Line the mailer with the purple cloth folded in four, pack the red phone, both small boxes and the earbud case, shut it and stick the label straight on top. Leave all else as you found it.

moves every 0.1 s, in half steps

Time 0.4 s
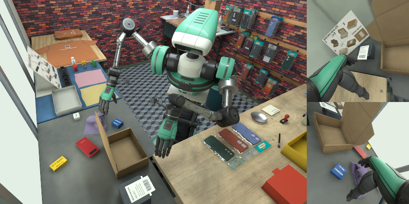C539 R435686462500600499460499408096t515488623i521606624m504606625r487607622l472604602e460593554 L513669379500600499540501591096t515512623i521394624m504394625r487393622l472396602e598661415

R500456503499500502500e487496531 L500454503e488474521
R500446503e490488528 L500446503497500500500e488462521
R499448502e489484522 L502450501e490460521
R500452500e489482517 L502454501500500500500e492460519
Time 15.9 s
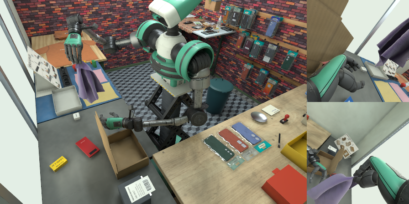C539 R407605456498595468521469407000t513537625i520549625m504549625r488547622l472549610e427621551 L432686445445524580583509555040t515481624i521426626m504426625r488425622l473423609e563671428

hold
hold
hold
hold
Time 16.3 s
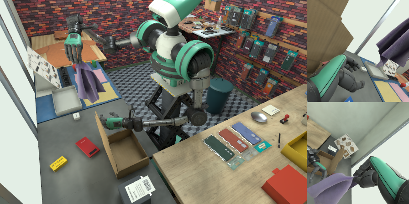C539 R407605456498595468521469407000t513537625i520549625m504549625r488547622l472549610e427621551 L432686445445524580583509555040t515481624i521426626m504426625r488425622l473423609e563671428

hold
hold
hold
hold
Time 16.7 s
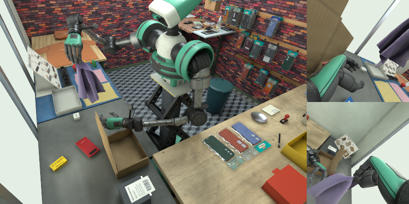C539 R407605456498595468521469407000t513537625i520549625m504549625r488547622l472549610e427621551 L432686445445524580583509555040t515481624i521426626m504426625r488425622l473423609e563671428

hold
hold
hold
hold
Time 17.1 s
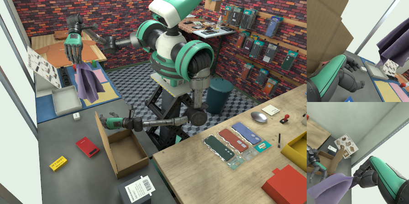C539 R407605456498595468521469407000t513537625i520549625m504549625r488547622l472549610e427621551 L432686445445524580583509555040t515481624i521426626m504426625r488425622l473423609e563671428

hold
hold
hold
hold
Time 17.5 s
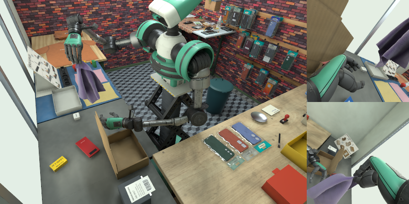C539 R407605456498595468521469407000t513537625i520549625m504549625r488547622l472549610e427621551 L432686445445524580583509555040t515481624i521426626m504426625r488425622l473423609e563671428

hold
hold
hold
hold
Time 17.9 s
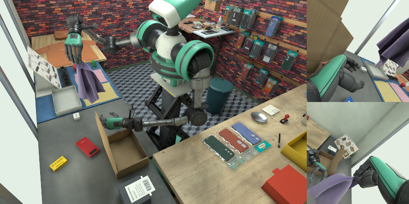C539 R407605456498595468521469407000t513537625i520549625m504549625r488547622l472549610e427621551 L432686445445524580583509555040t515481624i521426626m504426625r488425622l473423609e563671428

hold
L462502520498490499500t500504500i500496499m500495500r500496500l500496500
L423502542500482497500
L405500556498480499500i500497500r500497500l500497500e420512564
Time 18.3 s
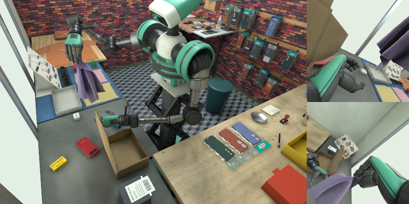C539 R407605456498595468521469407000t513537625i520549625m504549625r488547622l472549610e427621551 L422686450439525575579508561047t515484624i521422625m504422625r488421622l473419609e557672431

L409502559498484499500
L417506564498490499500e424498575
L432506565e433492548
L453492549e453492531
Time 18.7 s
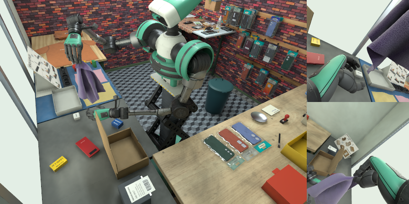C539 R407605457498595468521469407000t513537625i520549625m504549625r488547622l472549610e427621551 L406687463435526571575509566048t515484624i521422625m504421625r488421622l473419609e542672444

L473476529e474494528
L488462514e490498528
L496456505e498500521
L499468502e501500511
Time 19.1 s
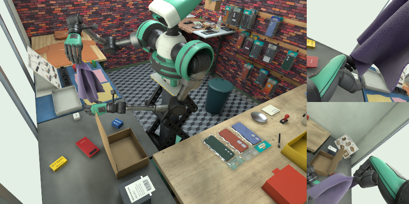C539 R407605457498595468521469407000t513537625i520549625m504549625r488547622l472549610e427621551 L404679466434526571575509566048t515484624i521422625m504421625r488421622l473419609e538671449

Le500500503
hold
hold
hold
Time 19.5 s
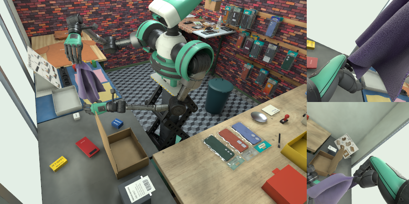C539 R407605456498595468521469407000t513537625i520549625m504549625r488547622l472549610e427621551 L404678466434526571575509566048t515484624i521422625m504421625r488421622l473419609e538671449

hold
hold
hold
hold
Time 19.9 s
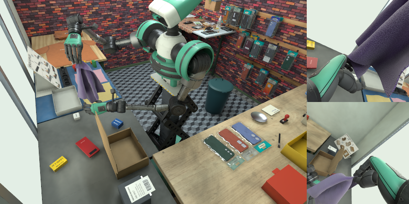C539 R407605456498595468521469407000t513537625i520549625m504549625r488547622l472549610e427621551 L404678466434526571575509566048t515484624i521422625m504421625r488421622l473419609e538671449

hold
hold
hold
hold
L500496500e501500498
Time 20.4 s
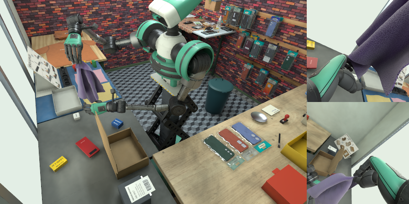C539 R407605456498595468521469407000t513537625i520549625m504549625r488547622l472549610e427621551 L404678466434526571575509566048t515484624i521422625m504421625r488421622l473419609e538671449

L500492500t500496500i500503500m500502500r500503500l500502500e500500497
Lt500494500i500505500m500505500r500505500l500505500
Li500505500r500505500
Lt500496500i500505500m500504500r500505500l500505500
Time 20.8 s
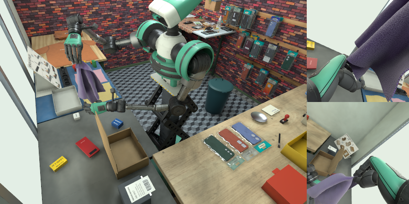C539 R407605456498595468521469407000t513537625i520549625m504549625r488547622l472549610e427621551 L404677466434526571575509566039t515480624i521426625m504425625r488425622l473423609e538671449

Lt500496500i500505500m500504500r500505500l500505500
Li500505500m500504500r500505500l500505500
Lt500497500i500506500m500504500r500505500l500505500
Lt500496500i500506500m500504500r500505500l500505500
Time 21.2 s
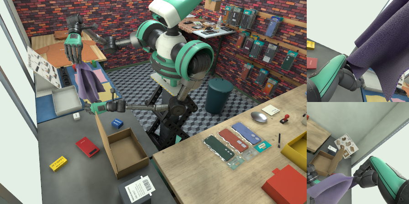C539 R407605456498595468521469407000t513537625i520549625m504549625r488547622l472549610e427621551 L404677466434526571575509566030t515476624i521432626m504430625r488431622l472429609e538671449

Li500506500m500504500r500505500l500505500
Lt500496500i500506500m500504500r500505500l500505500
Lt500496500i500506500m500504500r500505500l500505500
Lt499496500i500506500m500504500r500505500l500505500
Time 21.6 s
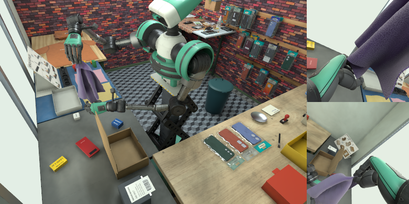C539 R407605456498595468521469407000t513537625i520549625m504549625r488547622l472549610e427621551 L404677466434526571575509566020t516472624i521440626m504435625r488438622l472435609e538671449

Lt499496500i500506500m500504500r500505500l500505500
Lt500496500i500506500m500504500r500505500l500505500
Lt500495500i500506499m500504500r500505500l500505500
Lt500495500i500507499m500504500r500505500l500505500
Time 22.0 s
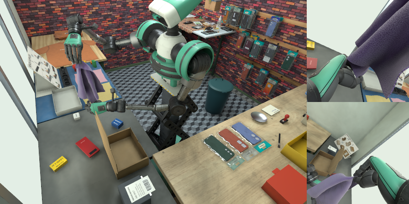C539 R407605456498595468521469407000t513537625i520549625m504549625r488547622l472549610e427621551 L404677466434526571575509566009t515467624i521447626m504440625r488444622l472442609e538671449

Lt500495500i500506499m500504500r500505500l500506500
Lt500495500m500504500r500506500l500506500
Lt500494500m500505500r500506500l500506500
Lt500493499i500503499m500505500
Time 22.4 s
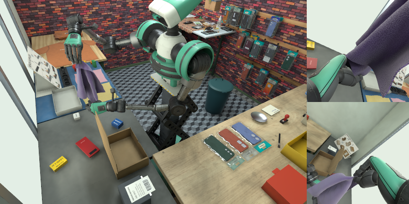C539 R407605456498595468521469407000t513537625i520549625m504549625r488547622l472549610e427621551 L404677466434526571575509566001t515463625i521450626m504445625r488450622l472449610e538671449

Lt500492499m500505500
Lt500496499i500502499m500505500
Lm500505500
Lt500495499i499503499m499500500
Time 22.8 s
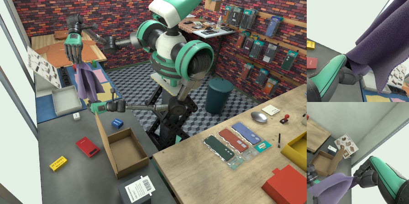C539 R407605456498595468521469407000t513537625i520549625m504549625r488547622l472549610e427621551 L404677466434526571575509566000t514463626i522450625m504451626r488453622l472451609e538671449

Lt502484495i499508497m500502498
Lt503474490i498512495m500504497
Lt504469487i498516493m501506497
Lt504470487m501506497
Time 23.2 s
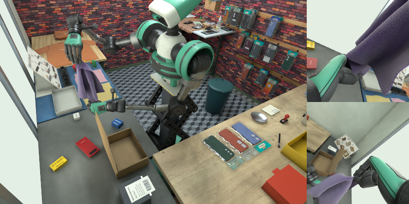C539 R407605456498595468521469407000t513537625i520549625m504549625r488547622l472549610e427621551 L404677466434526571575509566000t514461625i520450625m504451625r488453622l472451609e538671449

hold
hold
hold
hold
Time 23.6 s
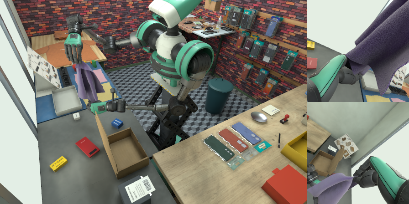C539 R407605456498595468521469407000t513537625i520549625m504549625r488547622l472549610e427621551 L404677466434526571575509566000t514460625i520450625m504451625r488453622l472451609e538671449

hold
hold
R499516520496508489500 L518480481490502497500e515504482
R496532541492518475500 L535462464478504495500e529506456
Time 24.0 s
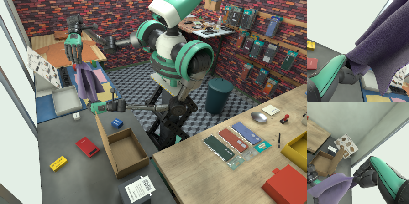C539 R407606458500594467518468407000t513537625i520549625m504549625r488547622l472549610e428622553 L405676465435528571575510565000t514460625i520450625m504451625r488453622l472451609e539671448

R495542553490522471500 L545454456474506494500e533504436
R497542553490522471500 L543452458474506494500e527498421
R497542550490522471500 L543452455474506494500e525492408
R496542549490522471500 L540454455474508494500e521486413
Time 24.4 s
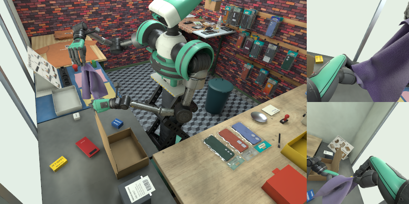C539 R407615469514590459495459409000t513537625i520549625m504548625r488547622l472549610e436629568 L414667455439544566578519560000t514460625i521450625m504451625r488453622l472451609e546671432

R494544545490520471500 L535452462474508494500e512484429
R495546540490520471500t505528488 L527448471477508493500
R495550537490522471500t503518492i500494497m500501498r499507501l499506501 L518444479477506493500
R493552533490522471500t502498498i501511501m500512500r499519501l498516501 L509438484474506494500
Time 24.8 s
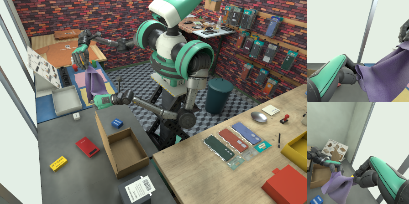C539 R406624477525582449472455415000t513537625i520549625m504549625r487548622l472550610e446634580 L421658448444558559582525552000t514460625i521450625m504451625r488453622l472451609e546668420

R492556528490520471500t502484500i501523501m500523501r499523501l499523500 L502434491474506494500
R491558524492520469500t502480500i501523500m500520500r500521500l501518500 L495432496474508494500
R490558521492522469500m500514500r501510498l501510499 L493434499475508492500
R492556519490522471500t500493500i500507499m500507500r501505498l501507499 L492434501475508492500
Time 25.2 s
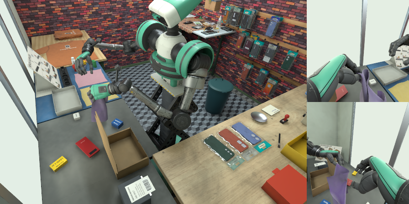C539 R404636482533572438450458424036t515520624i521572626m504571625r487573623l472572610e456640585 L421644447450571549585530542000t514460625i521450625m504451625r488453622l472451609e536663413

R492556519490522471500l501505499 L490438505474506494500
R492556519490522471500r500502500 L491442508474506494500
R492556519490522471500 L487446512475506495500
R490554518490522471500 L486448514475508495500
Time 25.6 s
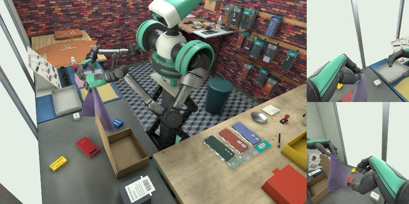C539 R403647486536559428430466437041t515519624i521574625m504575625r487575621l473577609e466646587 L419633448455581537588534533000t513460625i521450625m504451625r488453622l472451609e523655409

R489554517490520471500 L482452519475508492500
R487554515490520471500 L481454523475506492500e439438483
R488554514490522471500 L479456524474506494500e444428474
R488554514492522472500 L481458523474506494500e449424473
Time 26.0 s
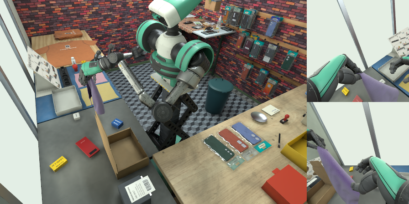C539 R400659489535545418415478452041t515519624i521574625m504575625r487575621l473577609e474651586 L415624451460589522591535522000t513460625i521450625m504451625r488453622l472451609e511643406

R491552514492522472500 L482460524475506495500e453424481
R490548512491520474500 L483462523478506495500e459426489
R494530508494514482500 L488476514485504496500e475452495
R497510503
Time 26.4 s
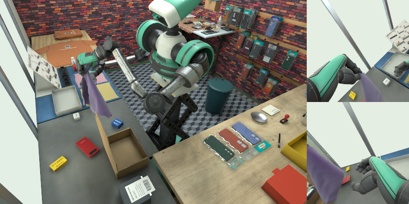C539 R398668491531534411407491465041t515519624i521574625m504575625r487575621l473577609e479654585 L412617455465593509593534513000t513460625i521450625m504451625r488453622l472451609e502628403

R500500500500500500500
hold
L501500498
hold
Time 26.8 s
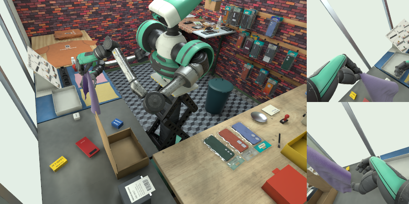C539 R398668491531534411407491465041t515519624i521574625m504575625r487575621l473577609e479654585 L412617455465593509593534513000t513460625i521450625m504451625r488453622l472451609e502628403

hold
hold
R503498500
hold
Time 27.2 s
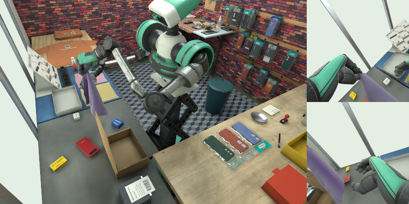C539 R398668491531534411407491465041t515519624i521574625m504575625r487575621l473577609e479654585 L412617455465593509593534513000t513460625i521450625m504451625r488453622l472451609e502628403

hold
hold
hold
hold
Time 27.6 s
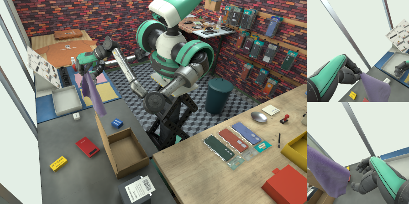C539 R398668491531534411407491465041t515519624i521574625m504575625r487575621l473577609e479654585 L412617455465593509593534513000t513460625i521450625m504451625r488453622l472451609e502628403

hold
hold
hold
hold
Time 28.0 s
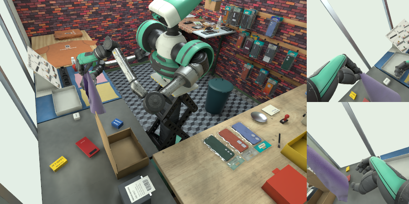C539 R398668491531534411407491465041t515519624i521574625m504575625r487575621l473577609e479654585 L412617455465593509593534513000t513460625i521450625m504451625r488453622l472451609e502628403

hold
hold
hold
hold
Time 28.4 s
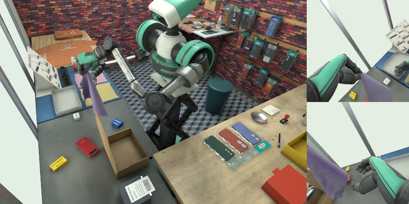C539 R398668491531534411407491465041t515519624i521574625m504575625r487575621l473577609e479654585 L412617455465593509593534513000t513460625i521450625m504451625r488453622l472451609e502628403

hold
hold
hold
hold
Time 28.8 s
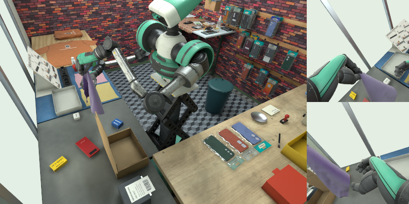C539 R398668491531534411407491465041t515519624i521574625m504575625r487575621l473577609e479654585 L412617455465593509593534513000t513460625i521450625m504451625r488453622l472451609e502628403

hold
hold
hold
hold
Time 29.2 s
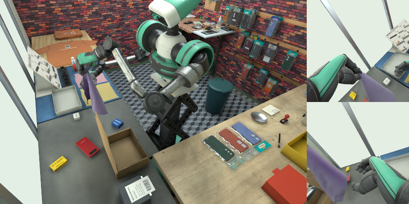C539 R398668491531534411407491465041t515519624i521574625m504575625r487575621l473577609e479654585 L412617455465593509593534513000t513460625i521450625m504451625r488453622l472451609e502628403

hold
hold
hold
hold
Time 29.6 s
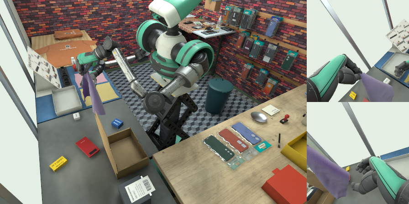C539 R398668491531534411407491465041t515519624i521574625m504575625r487575621l473577609e479654585 L412617455465593509593534513000t513460625i521450625m504451625r488453622l472451609e502628403

hold
hold
hold
hold
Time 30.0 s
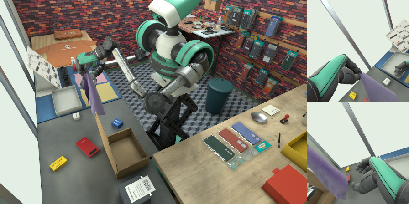C539 R398668491531534411407491465041t515519624i521574625m504575625r487575621l473577609e479654585 L412617455465593509593534513000t513460625i521450625m504451625r488453622l472451609e502628403

hold
hold
hold
hold
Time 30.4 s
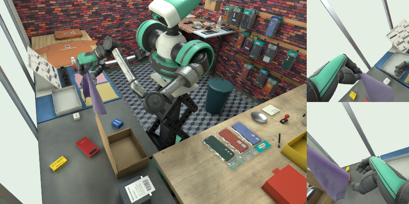C539 R398668491531534411407491465041t515519624i521574625m504575625r487575621l473577609e479654585 L412617455465593509593534513000t513460625i521450625m504451625r488453622l472451609e502628403

hold
hold
hold
hold
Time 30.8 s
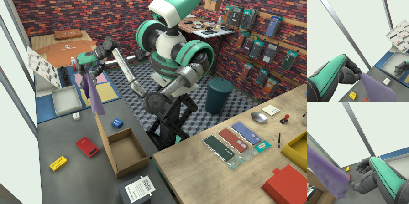C539 R398668491531534411407491465041t515519624i521574625m504575625r487575621l473577609e479654585 L412617455465593509593534513000t513460625i521450625m504451625r488453622l472451609e502628403

hold
hold
hold
hold
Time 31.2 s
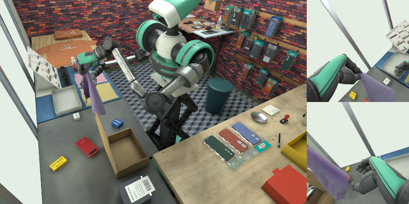C539 R398668491531534411407491465041t515519624i521574625m504575625r487575621l473577609e479654585 L412617455465593509593534513000t513460625i521450625m504451625r488453622l472451609e502628403

hold
hold
hold
hold
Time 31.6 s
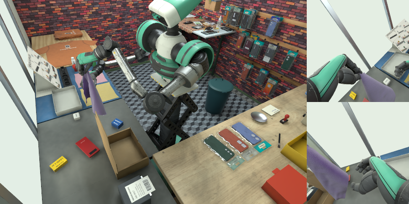C539 R398668491531534411407491465041t515519624i521574625m504575625r487575621l473577609e479654585 L412617455465593509593534513000t513460625i521450625m504451625r488453622l472451609e502628403

hold
hold
hold
L500498500496514502500e509490484
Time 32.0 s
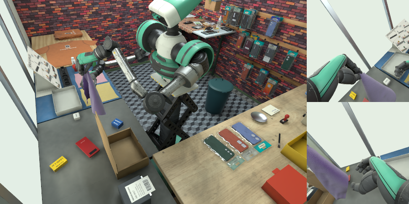C539 R398668491531534411407491465041t515519624i521574625m504575625r487575621l473577609e479654585 L412617455465593509593534513000t513460625i521450625m504451625r488453622l472451609e502628403

L500498500493528502500
L500498497490536502500
L500498497490536502500
L500498500490536502500
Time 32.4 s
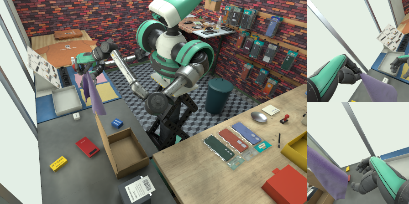C539 R398668491531534411407491465041t515519624i521574625m504575625r487575621l473577609e479654585 L412617455466593511593535489000t513460625i521450625m504451625r488453622l472451609e505627399

L500498500492534501500
L500498500492534501500
L500498500493536502500
L498500499493536502500
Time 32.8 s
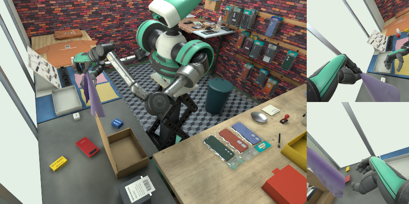C539 R398668491531534411407491465041t515519624i521574625m504575625r487575621l473577609e479654585 L412617455468594513587534464000t513459625i521450625m504451625r488453622l472451609e506625397

L498500499493536502500
L500500500493536502500
L500498500493534502500
L500498500492534501500
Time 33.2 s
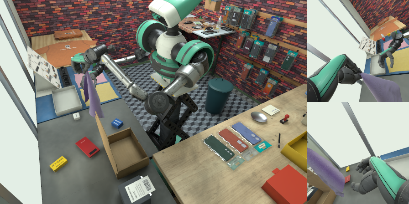C539 R398668491531534411407491465041t515519624i521574625m504575625r487575621l473577609e479654585 L412617455471594516574533441000t513459625i521450625m504451625r488453622l472451609e505624397

L500498500492536501500
L502500501492536504500
L502500501489532507500e489486504
L502500501487530510500e493478496
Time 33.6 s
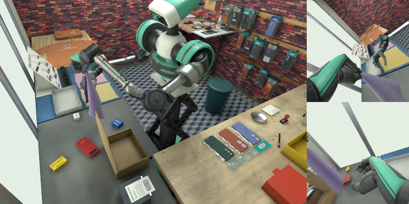C539 R398668491531534411407491465041t515519624i521574625m504575625r487575621l473577609e479654585 L412617455473595517556530423000t513459625i521450625m504450625r488453622l472451609e502621399

R500498500 L502500501484530513500
L502498501483528514500
L502500501483528514500
L502500501483528514500
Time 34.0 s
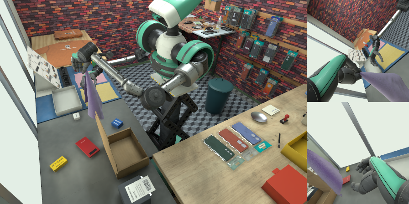C539 R398667491531534411407491465041t515519624i521574625m504575625r487575621l473577609e479654585 L412617455467594512536524410000t513459625i521450625m504450625r488453622l472451609e501618399

R500500500 L502500501484528516500
L503500500483528514500
L503500500484528516500
L504500501486528517500
